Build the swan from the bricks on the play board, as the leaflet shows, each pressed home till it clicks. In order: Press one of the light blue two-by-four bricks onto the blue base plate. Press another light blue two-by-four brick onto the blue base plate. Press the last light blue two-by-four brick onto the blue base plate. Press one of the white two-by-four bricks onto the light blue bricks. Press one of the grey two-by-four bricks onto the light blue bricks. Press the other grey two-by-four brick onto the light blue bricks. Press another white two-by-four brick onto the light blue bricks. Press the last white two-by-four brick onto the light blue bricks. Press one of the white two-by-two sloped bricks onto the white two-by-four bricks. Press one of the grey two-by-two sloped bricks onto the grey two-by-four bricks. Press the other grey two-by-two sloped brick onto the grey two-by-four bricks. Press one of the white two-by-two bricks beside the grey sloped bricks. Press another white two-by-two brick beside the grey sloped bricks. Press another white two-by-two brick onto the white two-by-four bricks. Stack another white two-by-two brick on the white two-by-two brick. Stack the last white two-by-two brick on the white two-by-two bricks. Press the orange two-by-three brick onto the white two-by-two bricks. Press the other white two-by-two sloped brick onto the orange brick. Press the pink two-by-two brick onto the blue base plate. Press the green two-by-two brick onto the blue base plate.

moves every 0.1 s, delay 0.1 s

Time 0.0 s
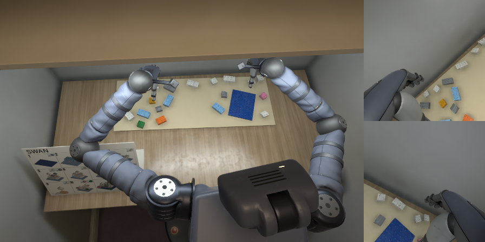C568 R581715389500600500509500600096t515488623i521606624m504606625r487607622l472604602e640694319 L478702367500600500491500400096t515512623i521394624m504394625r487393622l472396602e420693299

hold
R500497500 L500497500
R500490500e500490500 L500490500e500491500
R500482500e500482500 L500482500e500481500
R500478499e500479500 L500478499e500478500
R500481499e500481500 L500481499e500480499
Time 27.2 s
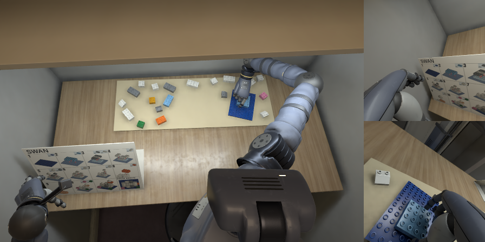C568 R584768385501600500475500403045t514505624i514587625m506545562r490543556l478542551e619679354 L399692264500600500573500432096t515512623i521394624m504394625r487393622l472396602e418683176

R498483500t501498500i501503500m500500506r500498507l500499504
R488480499500501500500t501501500i501500500m500500506r500500504l500499503
R475481499500503500500m500500506r500500503l500500502
R462488499500505500500t500501500r500500502
R453495499500505501500m500500502r500500502l501500502
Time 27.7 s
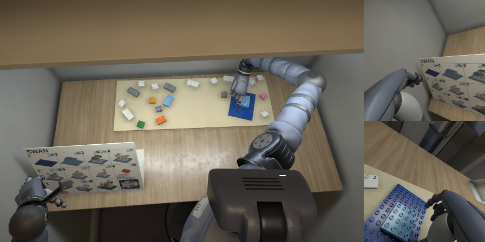C568 R577759385501600500472500404050t515502624i515591625m506544573r490541563l478539557e620676353 L399692263500600500573500432096t515512623i521394624m504394625r487393622l472396602e418683176

R449499499500505501500r500500502
R448500499500506500500l500500502
R448501499500506500500r500499501
R448500499500505501500l500500501e472517510
R449500499500505501500
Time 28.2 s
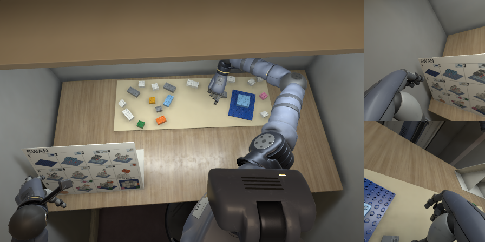C568 R549759385501600499462500407050t515502624i515591625m506544574r490540566l478539559e610687358 L399692264500600500573500432096t515512623i521394624m504394625r487393622l472396602e418683176

R449500499501505500500
R449500499501504500500
R448500499
R449501499
R449500499
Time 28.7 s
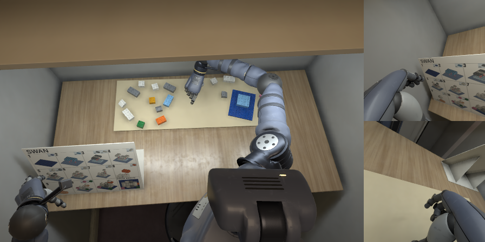C568 R521758385500600500456500410050t515502624i515591625m506544574r490540566l478539560e591695363 L399692264500600500573500432096t515512623i521394624m504394625r487393622l472396602e418683176

R449500499
R449500499
R455501498
R463502499
R474505499
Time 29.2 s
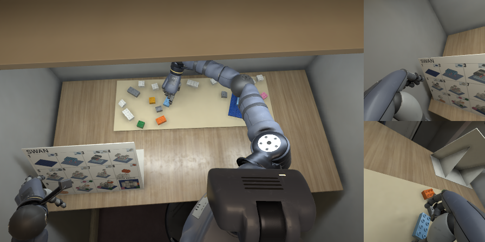C568 R494759385501600500456500410050t515502624i515591625m506544574r490540566l478539560e565699364 L399692264500600500573500432096t515512623i521394624m504394625r487393622l472396602e418683176

R484507500
R493505500
hold
hold
hold
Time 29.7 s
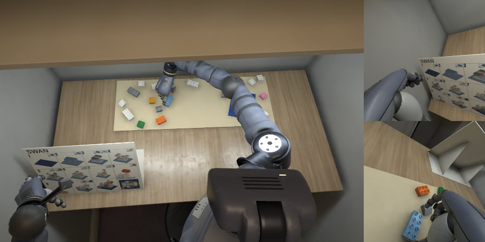C568 R488761385500600500456500410050t515502624i515591625m506544574r490540566l478539560e556699363 L399692264500600500573500432096t515512623i521394624m504394625r487393622l472396602e418683176

R500507500
R500515500
R500517500
R500515500t500505500i500494500
R501511500
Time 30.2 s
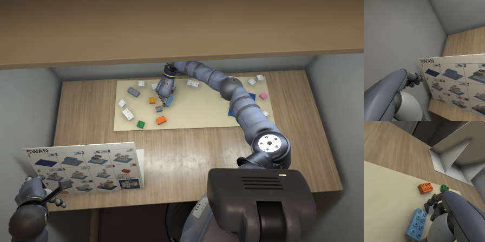C568 R488767386500600500456500410049t515503624i515591625m506544574r490540566l478539560e554701362 L399692264500600500573500432096t515512623i521394624m504394625r487393622l472396602e418683176

R501508500t500505500i500494500
R500504500t500505500i500494500
Rt500505500i500494500
Rt500505500
Rt501517499i502484499m500500497r500501498l501500498
R500499500t502528496i503473495r500500497
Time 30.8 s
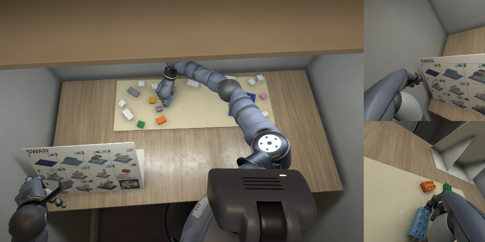C568 R488770385500600500456500410040t515508624i515583625m506544574r490540566l478539560e553702361 L399692264500600500573500432096t515512623i521394624m504394625r487393622l472396602e418683176

R501491500500502500500t502531495i503470494m500500497r500500497l501500497
R504482498500504500500t502532494i503468493m500500497r500500497
R513477493500509500500m500500497r500500497l501500498
R525478488500514500500m500500497r500500497l500500498
R538483482499517501500m500500497r500500497l500500498
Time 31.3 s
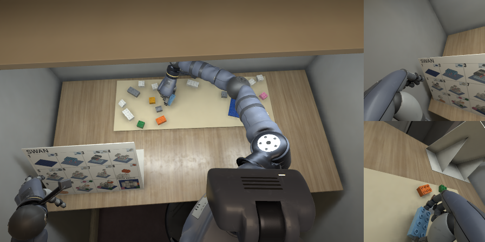C568 R492762383501600501448501415038t515510624i515582625m506544569r490540561l479539556e562701363 L399692264500600500573500432096t515512623i521394624m504394625r487393622l472396602e418683176

R546489477499518501500
R549495475499519500500m500500497r500501497l500501498
R549498476499520500500
R549499478499520500500
R551500481500520500500m500501498r499501499l500501499
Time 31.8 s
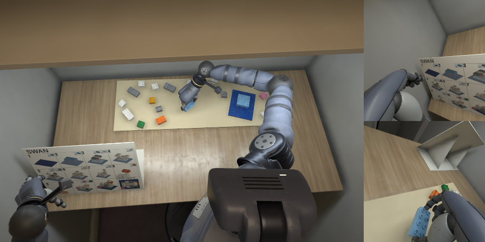C568 R517758371500600500421500439038t515510624i515582625m506544564r490541557l479540553e601694360 L399692264500600500573500432096t515512623i521394624m504394625r487393622l472396602e418683176

R552500487500520500500
R553500493499520501500
R554500499499521501500r500502499l500501499
R554500504500521500500
R553500509500520499500e517458480
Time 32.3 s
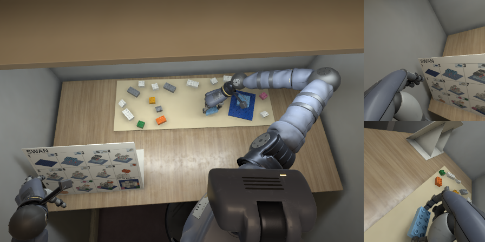C568 R545758366500600500404500474038t515510624i515582625m506545563r490543556l478542551e625666350 L399692264500600500573500432096t515512623i521394624m504394625r487393622l472396602e418683176

R553500512500519500500e518470477
R553500514500520500500
R552501513500520500500
R546502510500517500500
R539503507499514500500
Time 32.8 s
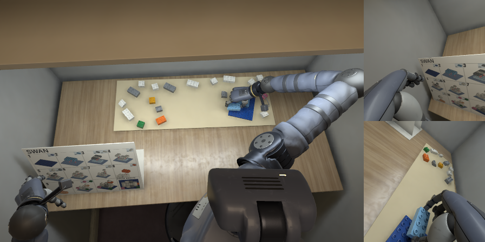C568 R574758371500600500401500511038t515510624i515582625m506545563r490543556l478542551e634650337 L399692264500600500573500432096t515512623i521394624m504394625r487393622l472396602e418683176

R528505504499511499500
R517507501500507499500
R508505501
R503502501500501500500
R500500500
